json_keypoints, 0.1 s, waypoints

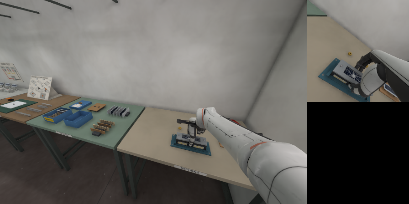R 561 2 67, 2 0 -100, 99 -13 2, 55, tips 21 28 177, 33 104 178, 9 104 178, -14 57 87, -30 57 78. Base. Camera 31 171 576, 88 14 -45, 15 -99 0
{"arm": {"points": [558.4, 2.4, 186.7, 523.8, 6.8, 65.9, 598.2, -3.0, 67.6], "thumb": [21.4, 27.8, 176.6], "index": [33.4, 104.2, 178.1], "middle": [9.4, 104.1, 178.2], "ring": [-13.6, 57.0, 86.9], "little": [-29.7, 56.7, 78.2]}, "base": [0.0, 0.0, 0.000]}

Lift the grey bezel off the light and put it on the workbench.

{"arm": {"points": [559.5, 1.8, 187.6, 530.9, 5.6, 67.1, 591.9, -1.8, 68.1], "thumb": [22.5, 42.7, 174.5], "index": [32.7, 96.6, 177.1], "middle": [9.0, 96.4, 176.4], "ring": [-13.6, 58.0, 82.9], "little": [-29.7, 57.7, 75.2]}, "base": [-0.2, 0.3, 0.000]}
